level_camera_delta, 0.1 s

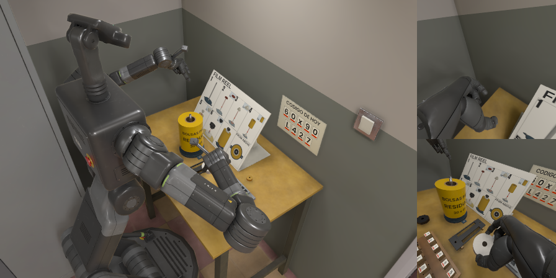R 3 957 894, -35 91 24, 56 0 83, 32, tips 16 14 124, 15 77 126, 7 44 63, -10 41 57, -21 40 52. L -101 869 1422, 50 87 4, 8 0 -100, 36, tips 15 -12 125, 16 -83 125, 6 -44 74, -10 -40 66, -22 -39 60. Base. Camera 1097, 0 67 74, 100 0 0

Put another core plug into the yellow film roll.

R498469548500500500486t501518497i502481497m500501499r500502499l500501499 L500500500t500500500i500500500m500500500r500500500l500500500 B500500500
